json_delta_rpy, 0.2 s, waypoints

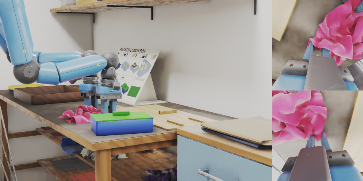R 442 -278 14, -4 0 -100, 100 0 -4, 25. L 441 -135 13, 0 0 -100, -92 -40 0, 31. Base. Camera -421 -1776 344, 55 83 -13, 83 -55 -1

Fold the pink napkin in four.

{"right": {"position": {"x": -4.3, "y": 0.5, "z": -3.3}, "grip": 0.21}, "left": {"position": {"x": -3.2, "y": -1.4, "z": -2.3}, "rotation": {"roll": 0.0, "pitch": 0.1, "yaw": 0.0}, "grip": 0.29}, "base": {"forward": -0.1, "left": -0.2, "turn_left": 0.0}}
